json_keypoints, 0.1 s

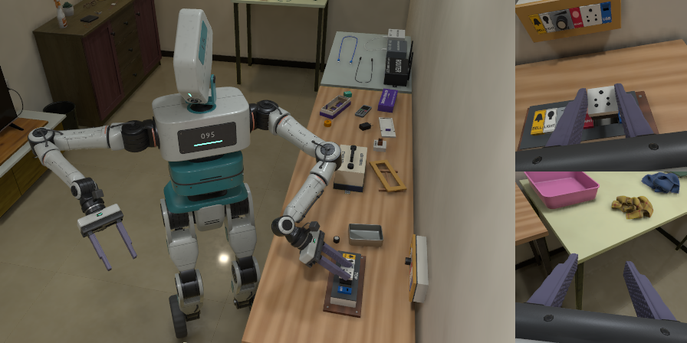R 476 -348 235, 79 29 -54, 35 -94 0, 70. L 611 338 111, 42 71 -57, 86 -51 0, 41. Base. Camera 1629 -242 1339, -78 22 -59, 28 96 -2
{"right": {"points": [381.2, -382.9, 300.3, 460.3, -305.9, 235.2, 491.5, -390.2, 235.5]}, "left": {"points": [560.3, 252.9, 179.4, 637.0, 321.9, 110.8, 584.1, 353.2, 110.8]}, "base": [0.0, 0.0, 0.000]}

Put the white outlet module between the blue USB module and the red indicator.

{"right": {"points": [380.9, -382.6, 300.3, 460.0, -305.5, 235.2, 491.2, -389.8, 235.4]}, "left": {"points": [561.6, 253.3, 172.5, 633.1, 325.3, 103.5, 588.6, 351.1, 103.5]}, "base": [-0.1, 0.0, 0.000]}
